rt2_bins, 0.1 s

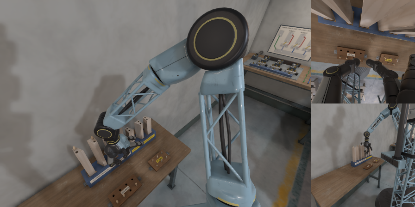R 436 318 210, 5 -6 -100, 69 -72 7, 16, tips 0 -21 176, 30 124 157, 0 18 178, -30 124 157. Base. Camera 25 193 909, 76 -10 -64, -13 -99 0

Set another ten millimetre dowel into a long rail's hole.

0 118 120 107 128 128 129 228 128 128 128 128 128 128 128 128 128 128 128 128 128 128 128
